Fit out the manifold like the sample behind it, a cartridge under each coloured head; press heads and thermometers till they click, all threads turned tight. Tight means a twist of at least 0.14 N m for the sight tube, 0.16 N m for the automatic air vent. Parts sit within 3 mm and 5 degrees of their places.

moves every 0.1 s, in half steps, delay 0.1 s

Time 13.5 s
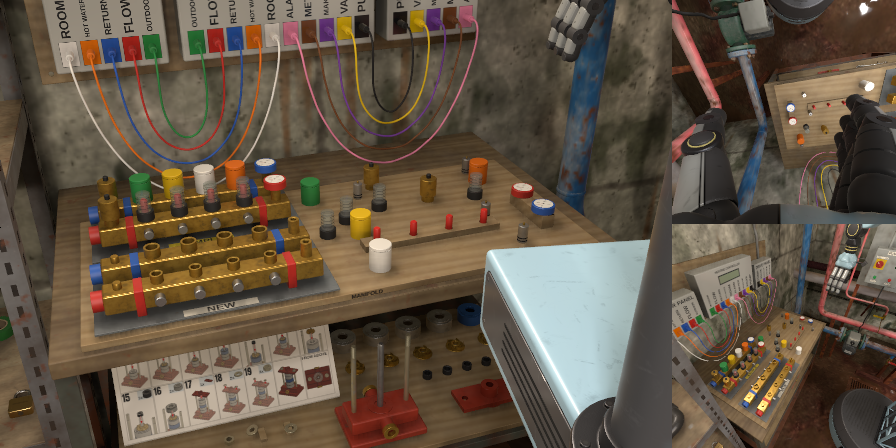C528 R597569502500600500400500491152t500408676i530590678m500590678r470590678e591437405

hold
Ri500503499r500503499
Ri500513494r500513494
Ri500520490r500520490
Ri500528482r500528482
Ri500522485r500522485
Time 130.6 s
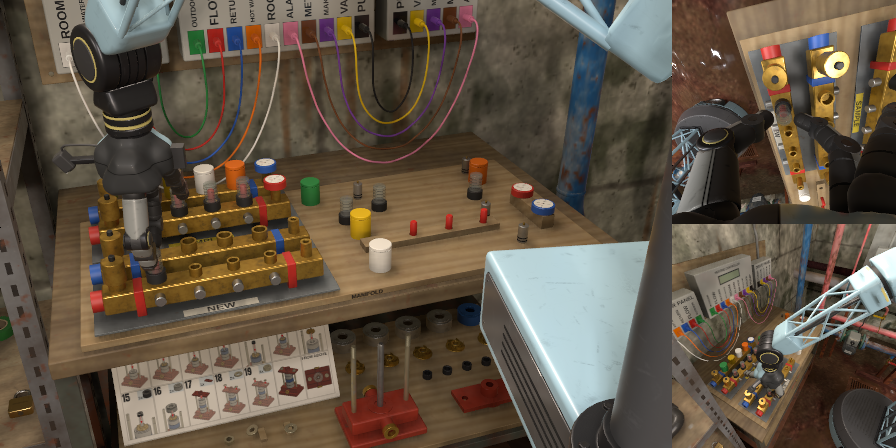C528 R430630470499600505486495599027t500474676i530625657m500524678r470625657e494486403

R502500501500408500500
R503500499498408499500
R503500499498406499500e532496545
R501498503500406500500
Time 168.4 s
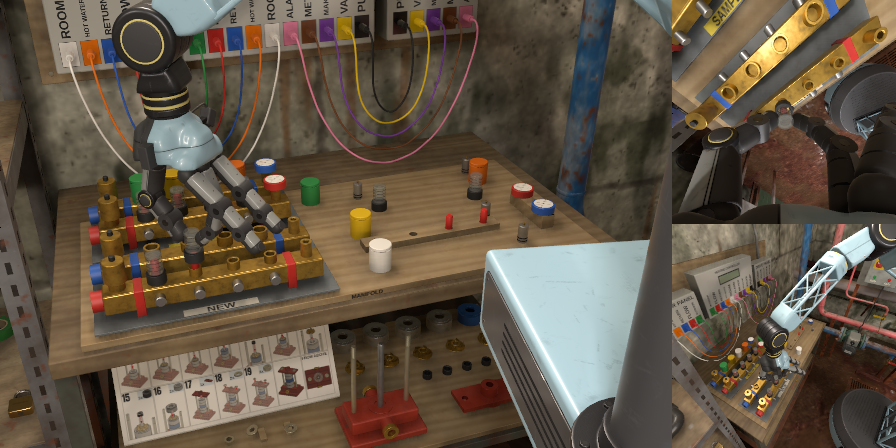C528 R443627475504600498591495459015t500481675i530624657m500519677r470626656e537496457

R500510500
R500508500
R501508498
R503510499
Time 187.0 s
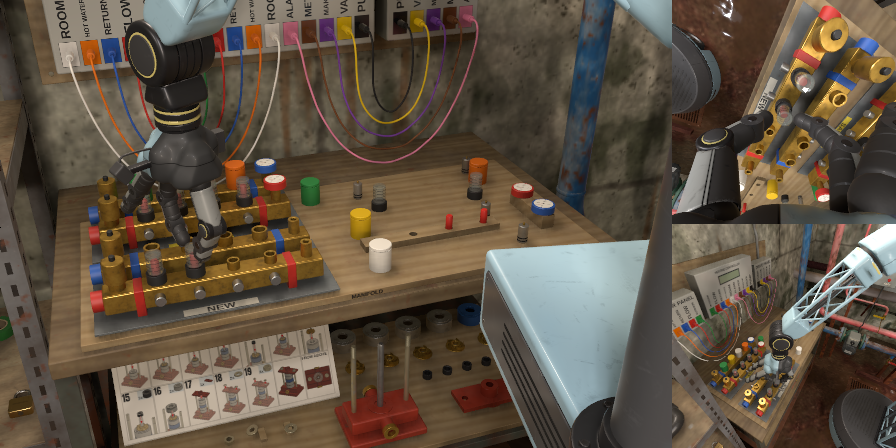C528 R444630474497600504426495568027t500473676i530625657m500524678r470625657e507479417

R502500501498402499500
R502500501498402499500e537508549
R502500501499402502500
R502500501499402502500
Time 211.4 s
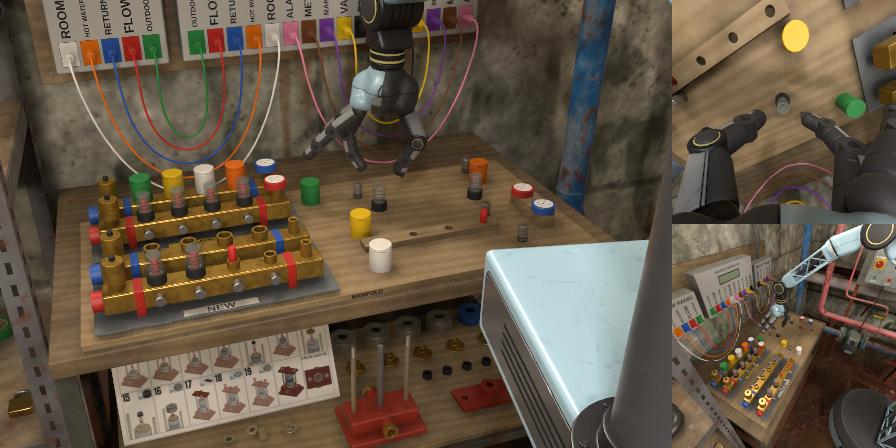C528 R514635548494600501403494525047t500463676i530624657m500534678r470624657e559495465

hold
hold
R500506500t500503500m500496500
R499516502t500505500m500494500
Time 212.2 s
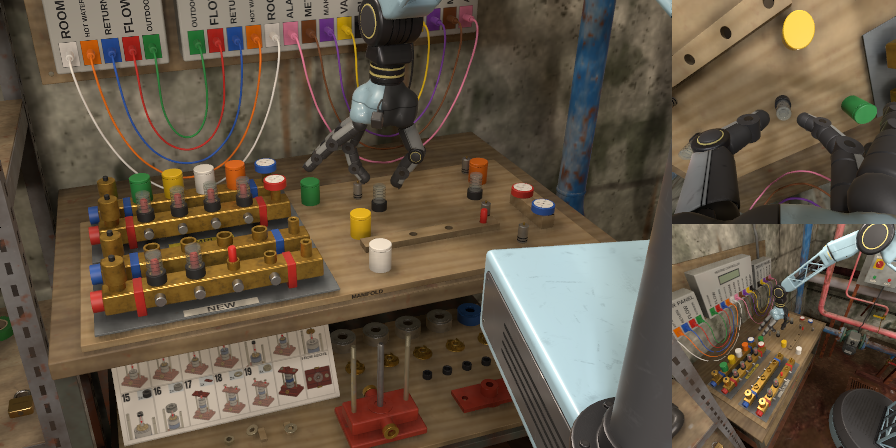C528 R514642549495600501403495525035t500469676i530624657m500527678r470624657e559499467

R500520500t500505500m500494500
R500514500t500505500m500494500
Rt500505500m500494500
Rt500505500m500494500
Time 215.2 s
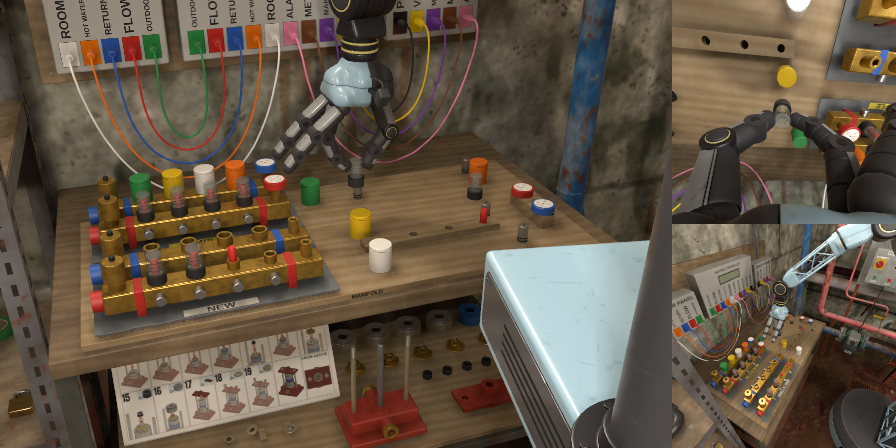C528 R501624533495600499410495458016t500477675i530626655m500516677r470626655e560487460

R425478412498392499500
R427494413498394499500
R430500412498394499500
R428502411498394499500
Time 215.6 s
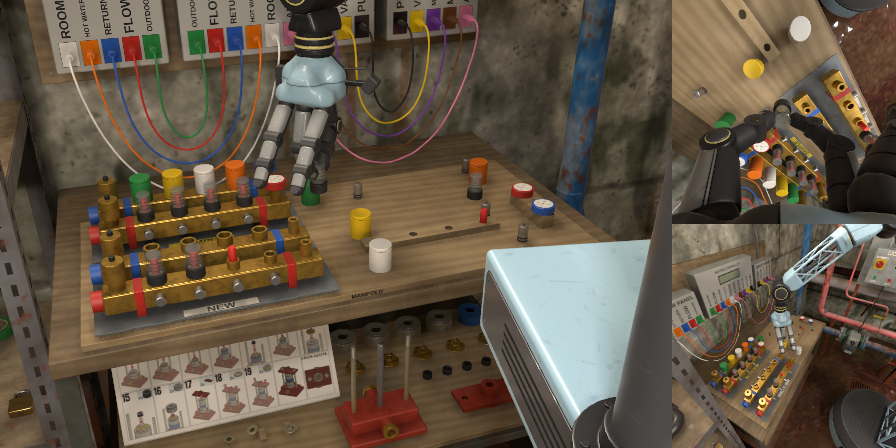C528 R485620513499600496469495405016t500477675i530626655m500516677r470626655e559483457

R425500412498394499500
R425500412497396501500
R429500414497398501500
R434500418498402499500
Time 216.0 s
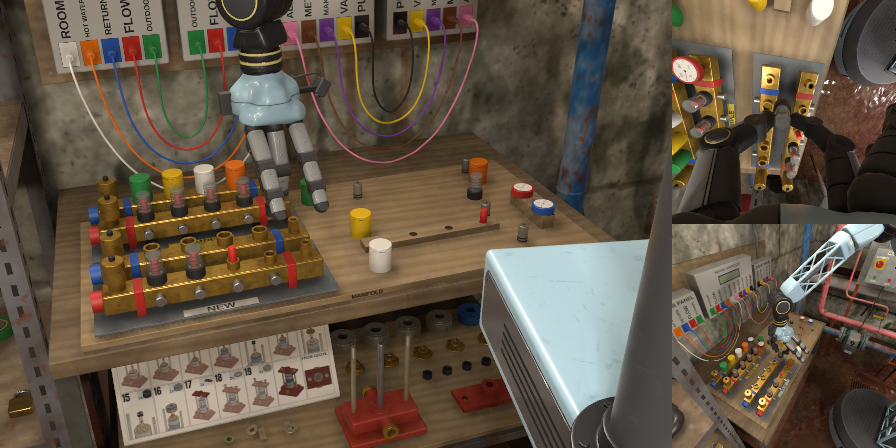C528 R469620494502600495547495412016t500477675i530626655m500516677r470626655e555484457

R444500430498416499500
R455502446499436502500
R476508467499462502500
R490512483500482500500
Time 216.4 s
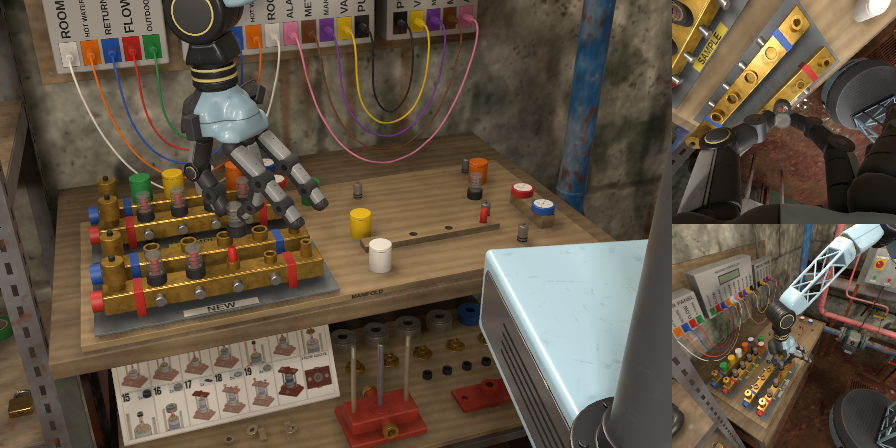C528 R458620480504600497588495453016t500477675i530626655m500516677r470626655e549488457

R496510494
R498504499
hold
hold
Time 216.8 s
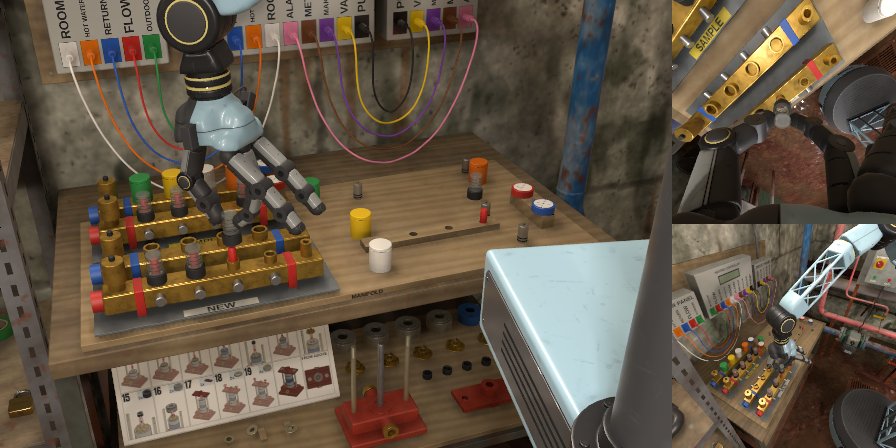C528 R457622478505600497590494457016t500477675i530626655m500516677r470626655e548489458

R500500500
R498502499
R496506499
R498510499500498500500
R500510500
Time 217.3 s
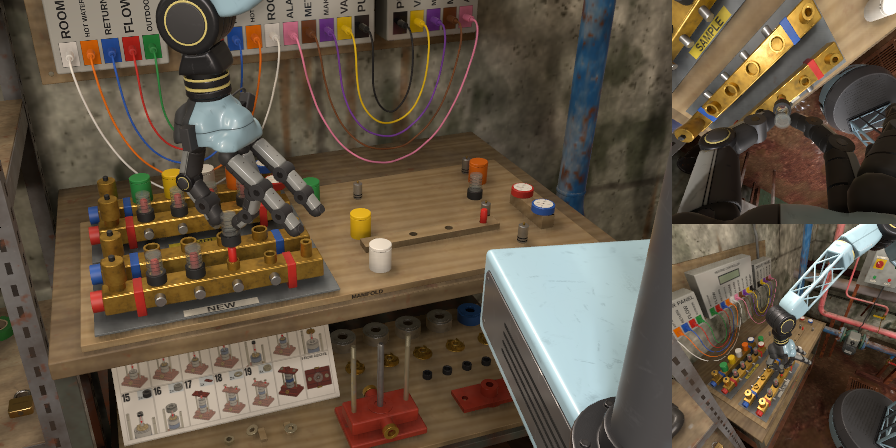C528 R457623478505600497590494457016t500477675i530626655m500516677r470626655e547490458

R502510501
R501510498
R501510498
R500508500
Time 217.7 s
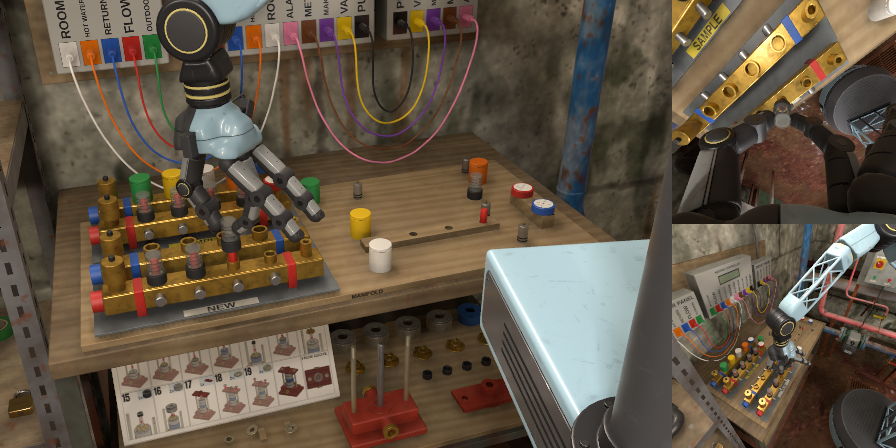C528 R457625478505600497590494457016t500477675i530626655m500516677r470626655e547491458

R500508500
R500510500
R500510500
R500508500
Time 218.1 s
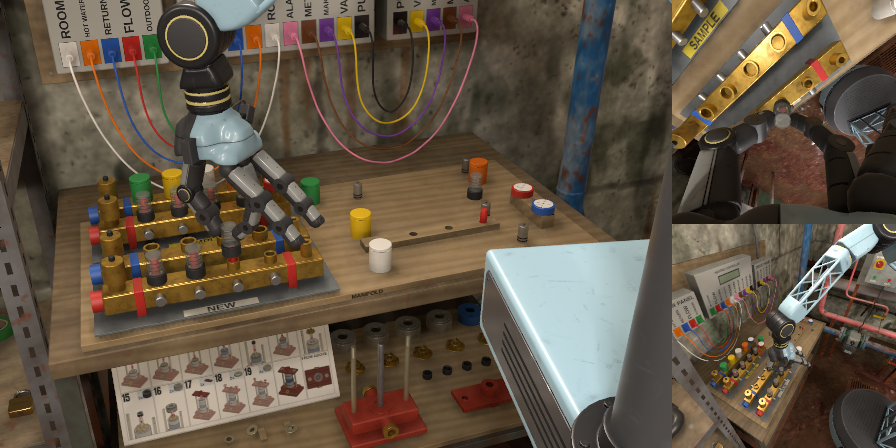C528 R457627478505600497590494457016t500477675i530626655m500516677r470626655e546492459

R500508500
R500510500
R500510500
R500508500
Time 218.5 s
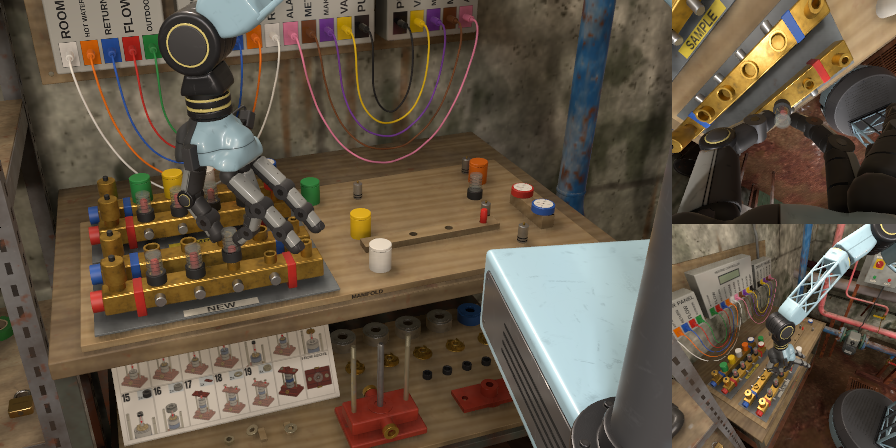C528 R457630478505600497590494457016t500477675i530626655m500516677r470626655e545493459

R503508499
R503512499
R500512500
R500508500
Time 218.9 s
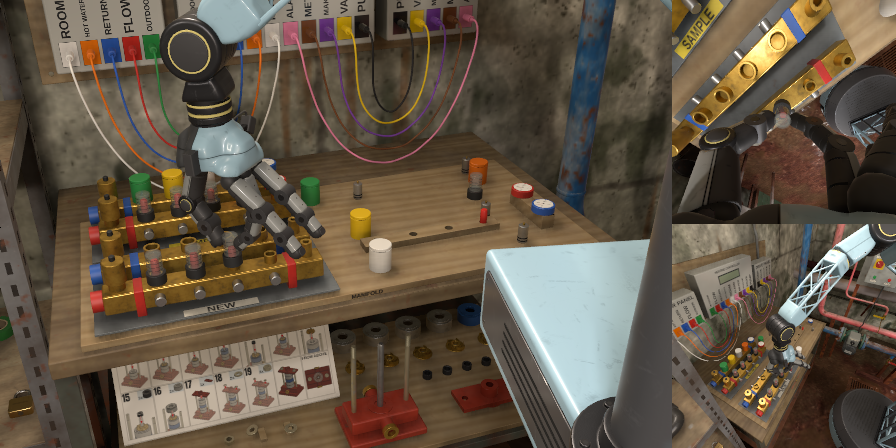C528 R457632478505600497590494457016t500477675i530626655m500516677r470626655e545494460

R500500500
hold
hold
hold
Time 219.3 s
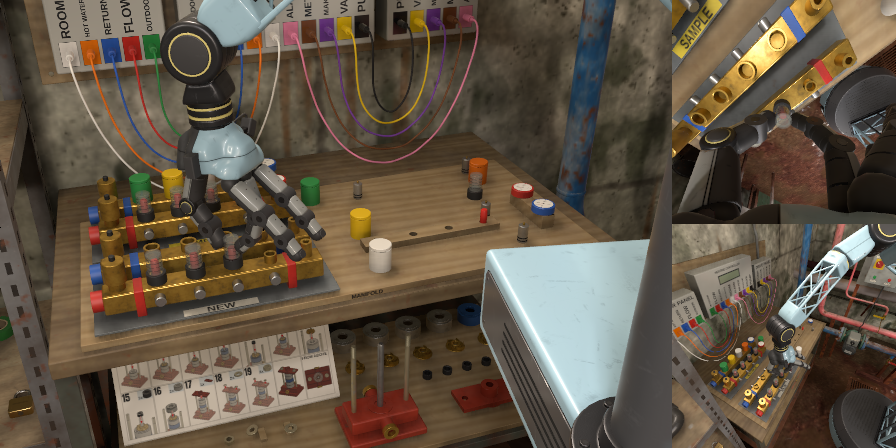C528 R457632478505600497590494457015t500478675i530626655m500517678r470626655e545495460

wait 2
R499500502500524500500
R499502502499550502500
R499502502501572503500
R499502502502590501500
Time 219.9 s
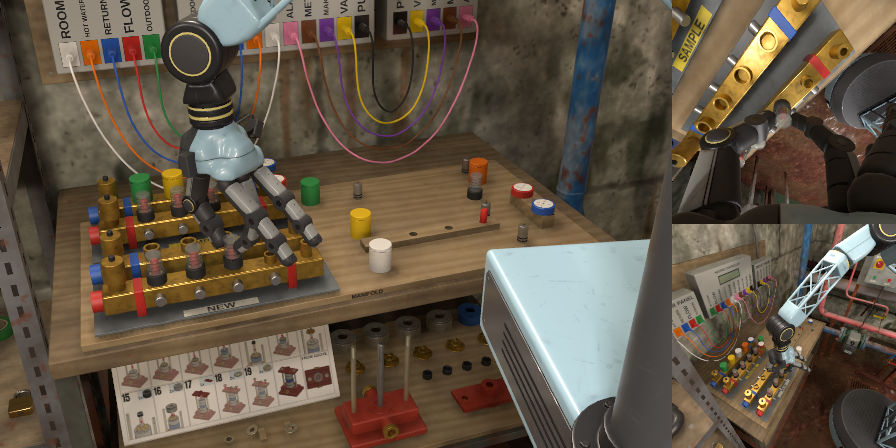C528 R457632478504600496581495442015t500478675i530626655m500517677r470626655e544493459

R499502502500598500500
R499502502498598499500
R500502500500598500500
R500502500500598500500
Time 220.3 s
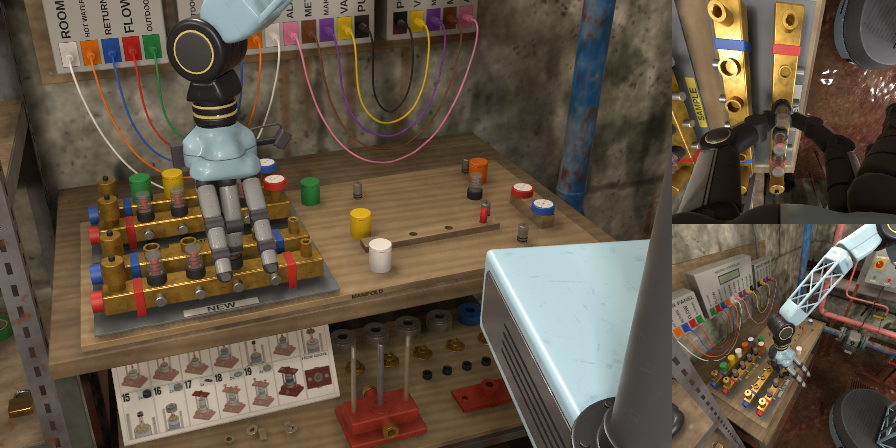C528 R456632478501600495523494403015t500478675i530626655m500517677r470626655e540489454

R500502500499596502500
R502502501499596502500
R501502498500598500500
R501502498500600500500
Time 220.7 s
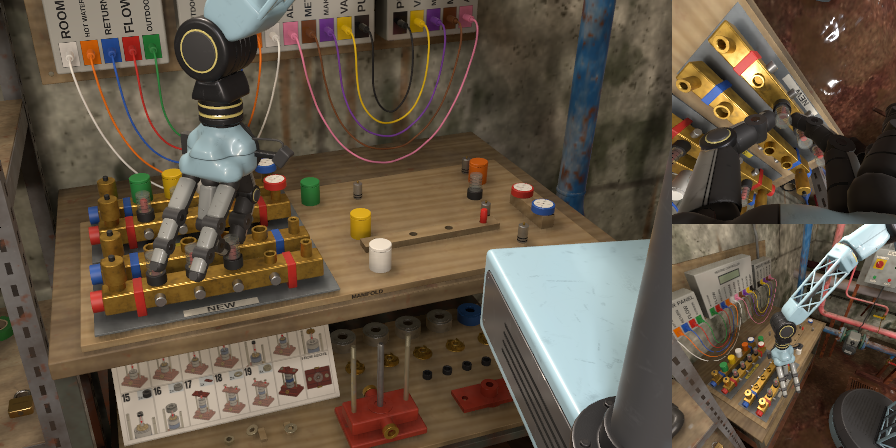C528 R456632479497600495452494413015t500478675i530626655m500517677r470626655e535483447

R501502498500600500500
R501502498500600500500
R499502497500600500500
R499502497499602502500
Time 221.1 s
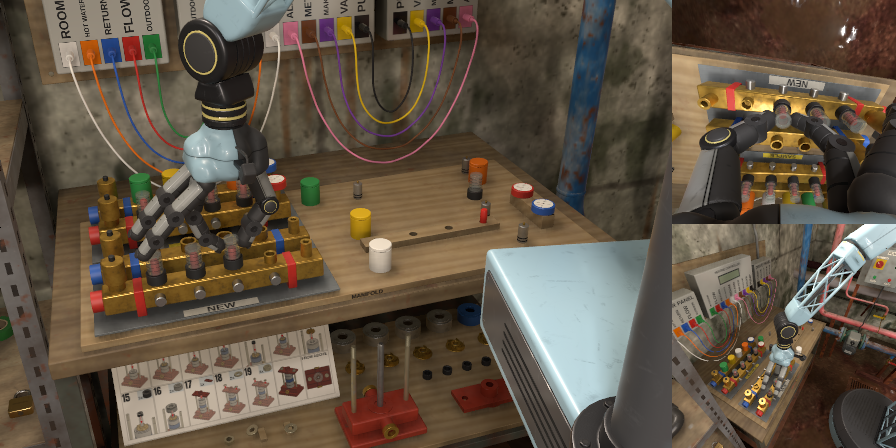C528 R457632479495600498408494462015t500478675i530626655m500517677r470626655e528479438

R499502497499602502500
R499502497500600500500e449494445
R497502497500600500500
R496500499500602500500
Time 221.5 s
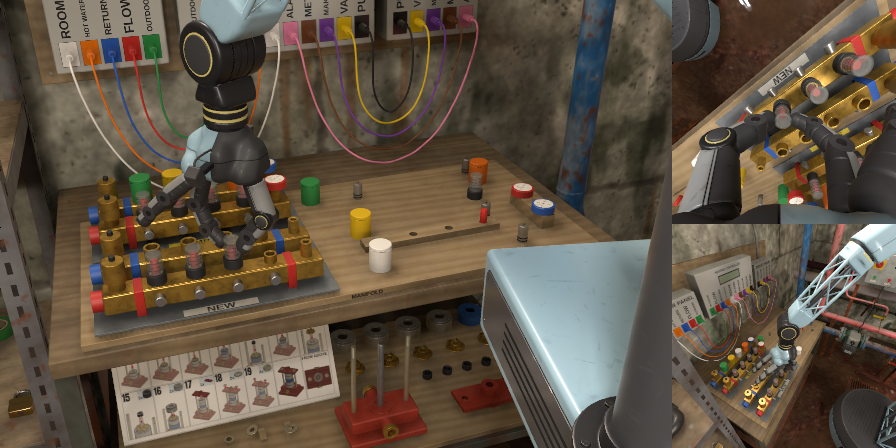C528 R457633479495600502412494546015t500478675i530626655m500517677r470626655e519476428

R496502499500602500500
R496502499500600500500
R496500499500598500500
R496502499500598500500
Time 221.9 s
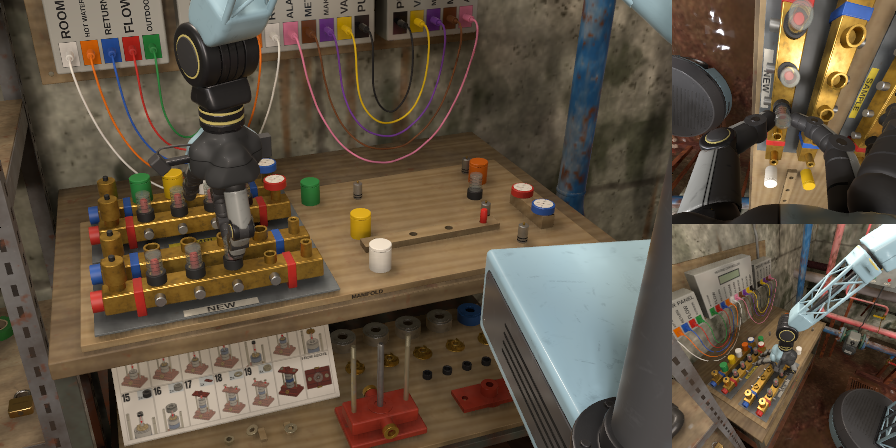C528 R457633479498600505470495595015t500478675i530626655m500517677r470626655e509477417

R496502499500598500500
R496500500500596500500
R496502500500596500500e452528453
R496502500501596498500
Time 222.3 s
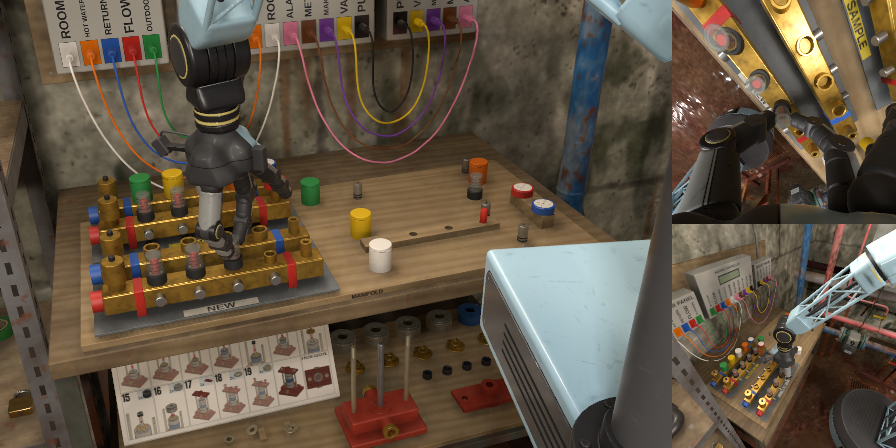C528 R458633479501600504543496590015t500478675i530626655m500517677r470626655e500481408

R496500500501596498500
R496502500500598500500
R497502501500598500500
R497500501500596500500
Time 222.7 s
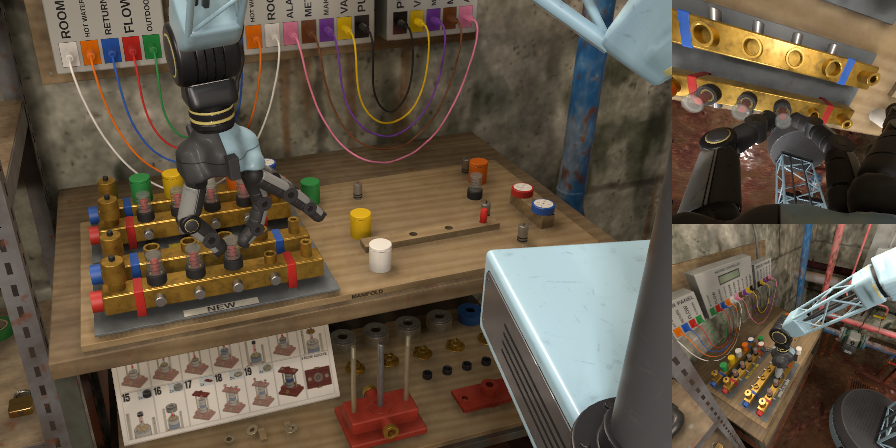C528 R458633479504600502593495537015t500478675i530626655m500517677r470626655e491487399

R497502503500594500500
R497502501500592500500
R497500501500592500500
R499500502500592500500
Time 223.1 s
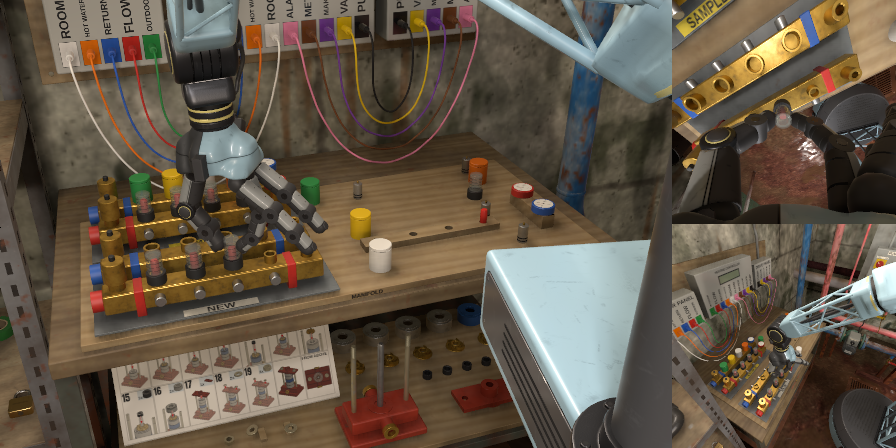C528 R457633478505600498594495467015t500478675i530626655m500517677r470626655e485493394

R499502502500580500500e479528483
R499502502500562500500
R499500502500536500500
hold
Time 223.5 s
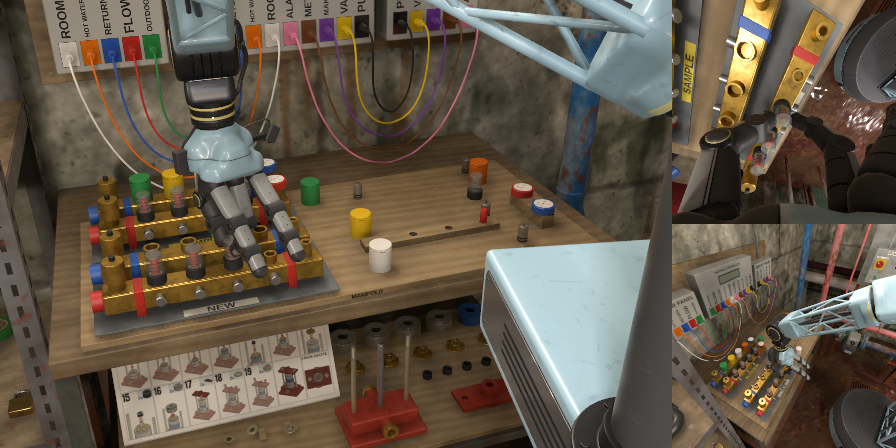C528 R457633479503600496558495419015t500478675i530626655m500517678r470626655e481498390

hold
R502500501t500517493m500472487
R501498503t500507498m500488496
R503494503500500500500t500499500m500500501
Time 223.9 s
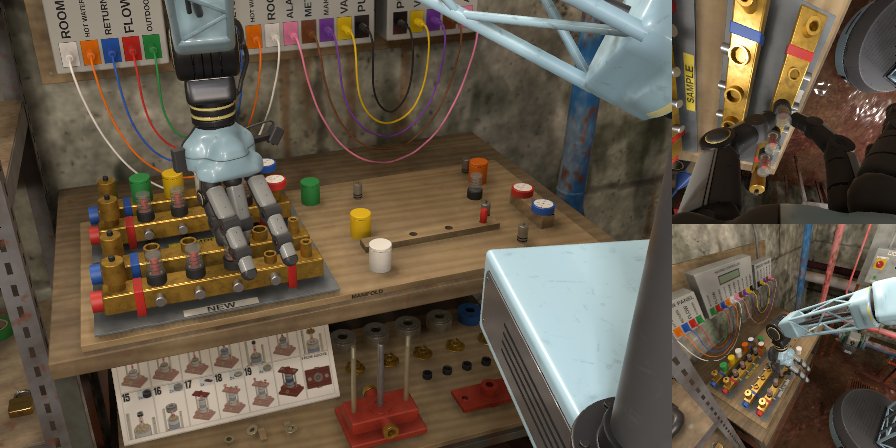C528 R457633479503600496554495416016t500478675i530626655m500517678r470626655e481498390

R503492503500496500500m500500499
R503488503500476500500m500500499
R503486503500452500500t500499500
R502490501500430500500t500498499m500500499
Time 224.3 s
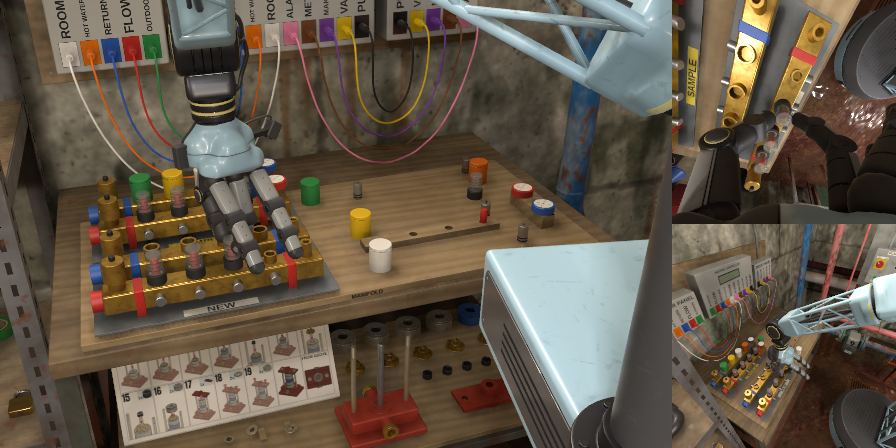C528 R457631479503600496560495420020t500477675i530626655m500520678r470626655e482497390

R500496500500414500500t500497500m500501499
R500500500500408500500t500498500e518478514
R498500499500408500500t500499500
R499500497500406500500t500501500
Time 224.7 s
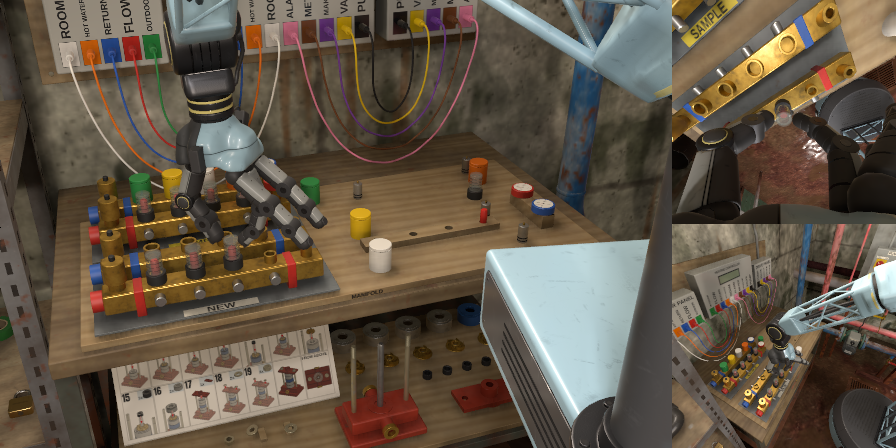C528 R457630479505600499597495477024t500475675i530626655m500522678r470626655e486491394

R501498498500404500500
R501498498500404500500m500499500
R501498498500404500500m500501500
R500500500500404500500t500499500i500499501m500502500r500499501
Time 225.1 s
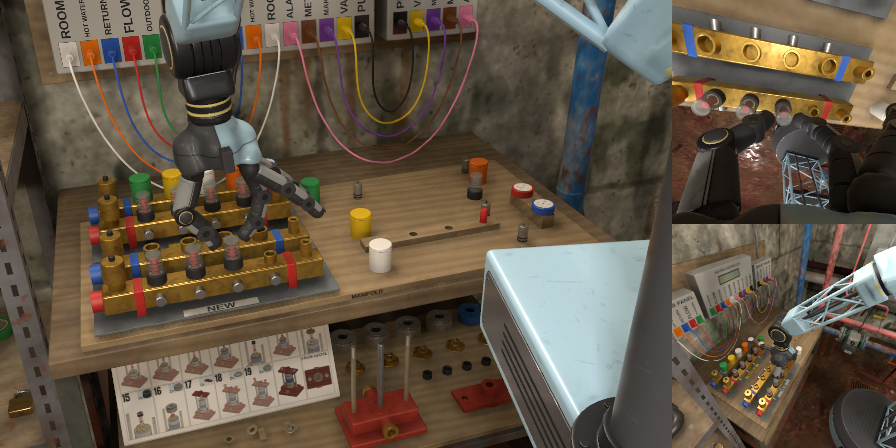C528 R457630479504600502587495548023t500475675i530626655m500522678r470626655e492485399

R500500500500404500500
R501500498500404500500t500499501e533476530
R501498498500404500500t500499501i500499501r500499501
R503498499500404500500
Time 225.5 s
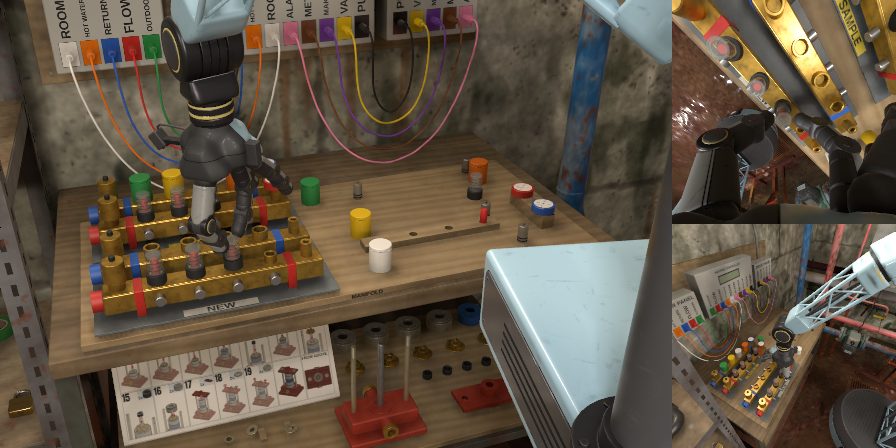C528 R457630479502600505532495595026t500475675i530625656m500524678r470626656e499480406

R504500500499404502500
R503500499499404502500
R503500499500404500500
R500498500500404500500
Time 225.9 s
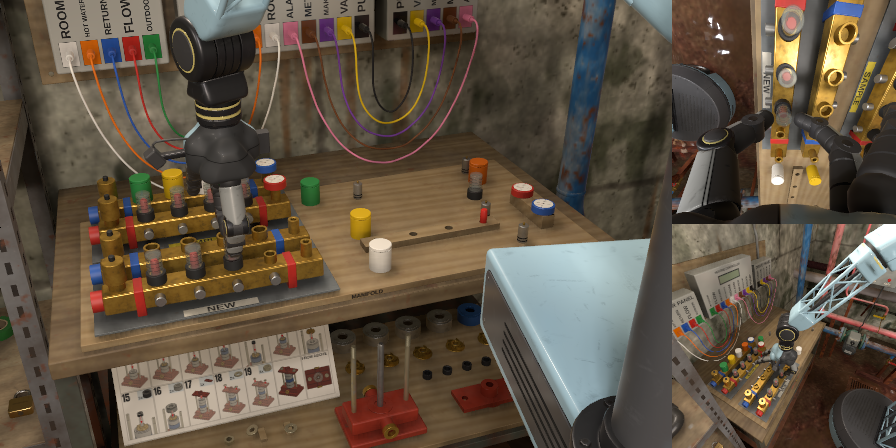C528 R457630479497600505459494591027t500474676i530625656m500524678r470625656e508476415

R502498501500404500500
R504500501500402500500
R502500501498400499500
R502500501498400499500
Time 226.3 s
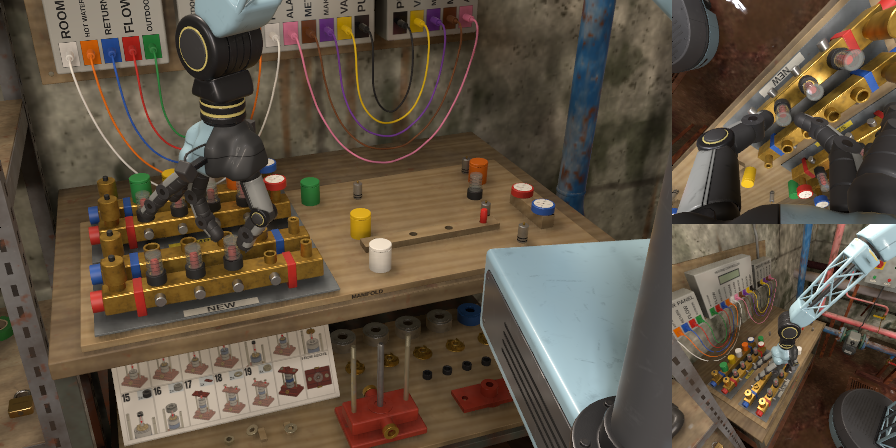C528 R457630478495600502408494538027t500474676i530625656m500524678r470625656e518474425

R502500501500400500500e542510547
R502500501499400502500
R502500501500400500500
R501500503500400500500
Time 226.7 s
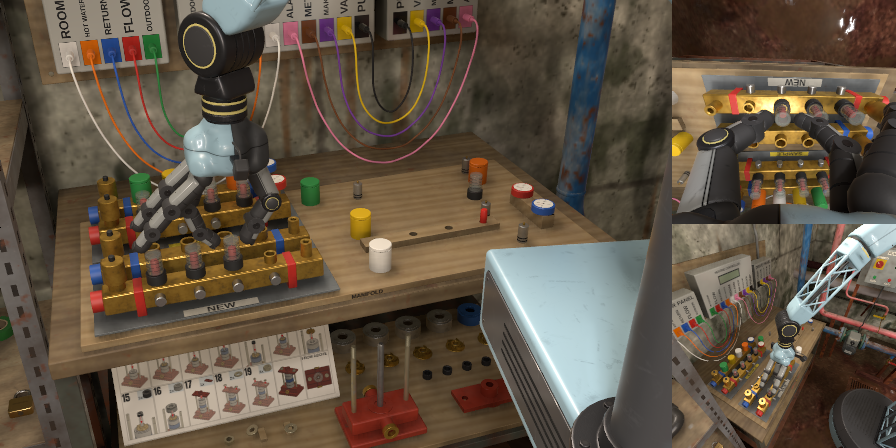C528 R457630478495600498407494463027t500474676i530625656m500524678r470625656e528477436

R500500500498400499500
R501500503498402499500e528522537
R501500503500404500500
R500500500500404500500
